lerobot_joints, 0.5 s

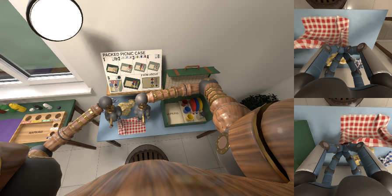R joints 34 64 -115 121 54 -85 51, 438 -17 194, 2 0 -100, 72 70 1, 0, tips 0 -12 173, 9 -1 172, -1 8 171, -11 0 174. L joints -103 -46 65 129 41 -101 11, 443 205 196, 2 0 -100, -69 72 -1, 5, tips 0 13 175, 9 3 173, -1 -11 174, -11 -1 174. Torso joints 555. Base. Camera 106 -8 1006, 53 -7 -84, -13 -99 0
{"right_j1.pos": 33.6, "right_j2.pos": 63.8, "right_j3.pos": -114.7, "right_j4.pos": 121.1, "right_j5.pos": 53.5, "right_j6.pos": -84.8, "right_j7.pos": 50.9, "right_grip.pos": 0, "right_thumb_x.pos": 0.0, "right_thumb_y.pos": -11.5, "right_thumb_z.pos": 173.3, "right_index_x.pos": 8.8, "right_index_y.pos": -1.3, "right_index_z.pos": 171.7, "right_middle_x.pos": -0.6, "right_middle_y.pos": 8.4, "right_middle_z.pos": 171.4, "right_ring_x.pos": -11.3, "right_ring_y.pos": 0.4, "right_ring_z.pos": 173.7, "left_j1.pos": -103.2, "left_j2.pos": -46.2, "left_j3.pos": 64.9, "left_j4.pos": 128.8, "left_j5.pos": 40.9, "left_j6.pos": -100.6, "left_j7.pos": 10.7, "left_grip.pos": 2, "left_thumb_x.pos": 0.0, "left_thumb_y.pos": 13.4, "left_thumb_z.pos": 174.8, "left_index_x.pos": 8.8, "left_index_y.pos": 2.6, "left_index_z.pos": 172.8, "left_middle_x.pos": -1.2, "left_middle_y.pos": -10.9, "left_middle_z.pos": 173.7, "left_ring_x.pos": -10.9, "left_ring_y.pos": -1.5, "left_ring_z.pos": 173.9, "t1.pos": 555.2, "forward.pos": 0.0, "left.pos": 0.0, "turn_left.pos": 0.0}

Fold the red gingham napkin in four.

{"right_j1.pos": 33.2, "right_j2.pos": 63.7, "right_j3.pos": -116.3, "right_j4.pos": 117.0, "right_j5.pos": 47.7, "right_j6.pos": -81.6, "right_j7.pos": 49.7, "right_grip.pos": 0, "right_thumb_x.pos": 0.0, "right_thumb_y.pos": 6.2, "right_thumb_z.pos": 160.0, "right_index_x.pos": -18.8, "right_index_y.pos": 0.0, "right_index_z.pos": 149.8, "right_middle_x.pos": -0.3, "right_middle_y.pos": -18.6, "right_middle_z.pos": 149.4, "right_ring_x.pos": 19.4, "right_ring_y.pos": -0.2, "right_ring_z.pos": 149.2, "left_j1.pos": -100.9, "left_j2.pos": -40.8, "left_j3.pos": 65.2, "left_j4.pos": 124.3, "left_j5.pos": 32.3, "left_j6.pos": -97.3, "left_j7.pos": 3.8, "left_grip.pos": 0, "left_thumb_x.pos": 0.0, "left_thumb_y.pos": -8.3, "left_thumb_z.pos": 159.0, "left_index_x.pos": -20.8, "left_index_y.pos": -0.2, "left_index_z.pos": 149.0, "left_middle_x.pos": -0.2, "left_middle_y.pos": 20.6, "left_middle_z.pos": 148.8, "left_ring_x.pos": 21.0, "left_ring_y.pos": -0.4, "left_ring_z.pos": 148.0, "t1.pos": 555.7, "forward.pos": 0.0, "left.pos": 0.2, "turn_left.pos": 0.0}
